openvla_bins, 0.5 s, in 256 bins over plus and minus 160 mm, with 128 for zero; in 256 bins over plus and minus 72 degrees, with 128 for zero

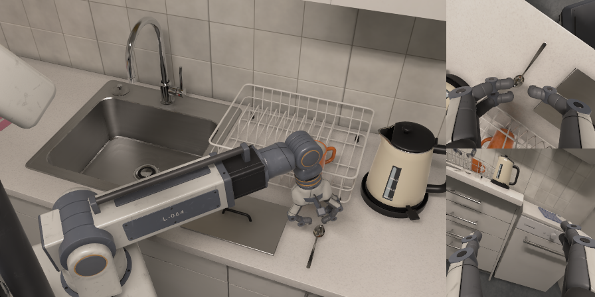R 454 628 832, 36 -58 73, 84 -14 -52, 126, tips 0 -75 146, 12 74 147, -12 74 147. L 230 179 1197, 24 72 65, -96 27 6, 20, tips 0 19 130, 12 -18 130, -12 -17 131. Camera 1028, -3 -74 -67

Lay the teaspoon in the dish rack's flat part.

128 128 128 128 128 128 255 128 128 128 128 128 128 128 128 128 129 152 137 138 143 159 40 128 128 128 128 128 128 128 128 128
